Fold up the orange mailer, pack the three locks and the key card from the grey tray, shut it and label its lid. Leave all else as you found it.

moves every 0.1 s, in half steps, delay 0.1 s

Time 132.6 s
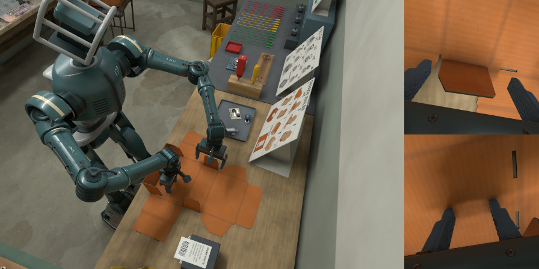C550 R484776406500600499465499406049e430694361 L525767435495600502407495537109e509697504

L484490505
L484482503502500504500
L480474505502498506500
L473468508503498508500
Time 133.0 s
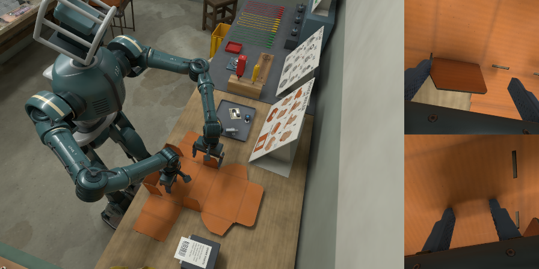C550 R484776406500600499465499406049e430694361 L523766436496600501407496536110e510695507

L467466510505498510500
L459468513507498512500
L455470515505498514500
L447480518505498516500
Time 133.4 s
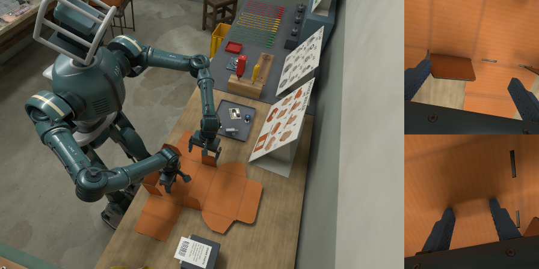C550 R484776406499600499466499406049e430694361 L518758438493600503407492535110e511691509

Re496512498 L443490520507498516500e501494512
L439502520e503494514
Re500506500 L439512520505498510500
L445524520502498506500
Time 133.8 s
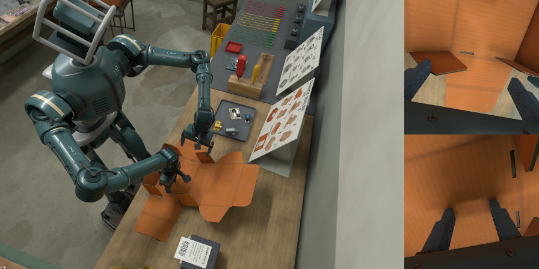C550 R484776406500600499466499406049e429695361 L507751441488599504406487533110e511688513

L455532517500498502500
L467536514500498498500
L481534509500498498500
L496530504502496502500
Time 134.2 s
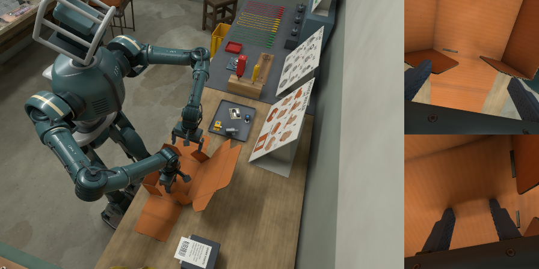C550 R484776406500600499466499406049e430694361 L499752444494600501405493532108e511687516

L506528500504496506486
L510528497505496508500
L510530499502496506472
L510530499500494504500
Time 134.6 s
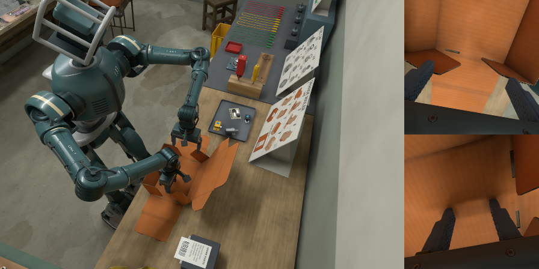C550 R484776406500600499466499406049e430694361 L499753443498600500405498530103e511687516

L510532499502494502476
L508532499502496502500
L508532497502498502481
L506534494502502502500
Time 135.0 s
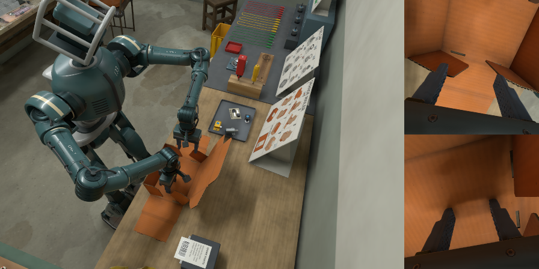C550 R484776406500600499466499406049e430694361 L501755442503600499404503527064e511687515

L501532490502508502491
L499532490500512504500
L502528494500510504506
L504528498
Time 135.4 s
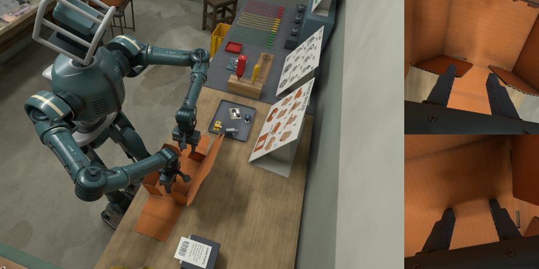C550 R484776406500600499466499406049e430694361 L501756441506600498405506530044e511687513

hold
hold
hold
hold
L509506509505502512500
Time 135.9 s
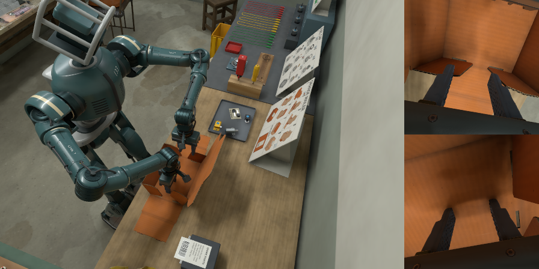C550 R484776406500600499466499406049e430694361 L501756440506600497406507532049e511687513

L511482513507500516540
L519462511505500516540
L524452504505500514540
L544466493505500510540
